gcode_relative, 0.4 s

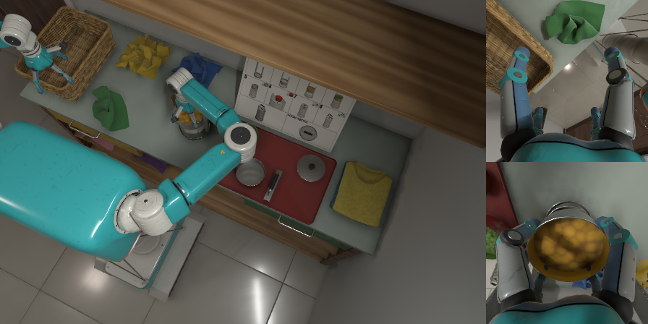R 457 -144 122, 1 -1 -100, 71 70 0, 103, tips 0 -57 124, 59 0 124, 0 59 124, -57 0 124. L 339 298 275, -1 0 -100, 0 -100 0, 126, tips 0 73 123, 73 0 123, 0 -73 123, -73 0 123. Base. Camera -44 -583 1330, 31 14 -94, 40 -92 0

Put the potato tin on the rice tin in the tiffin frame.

T1 G91 G1 X-0.4 Y0.0 Z-17.3 A0.0 B0.0 C0.0 S87.9
